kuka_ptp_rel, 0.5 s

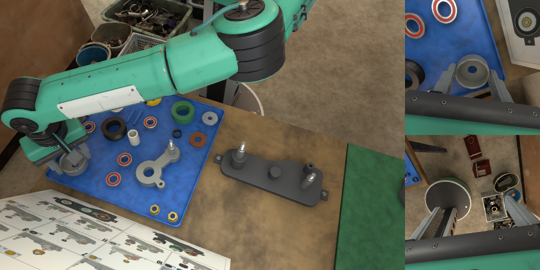R joints 115 76 -82 123 -66 113 -128, 398 -381 1161, 0 0 -100, 0 -100 0, 110. L joints 93 1 -110 61 -77 74 -59, 679 -56 870, 0 0 -100, 89 -45 0, 56. Torso joints 606. Camera 822 317 1472, -48 -20 -85, -44 89 4

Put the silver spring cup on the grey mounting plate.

L: PTP_REL {A1 6.47, A2 11.45, A3 1.19, A4 15.80, A5 0.21, A6 1.81, A7 2.77}
L: GRIP(46.5)
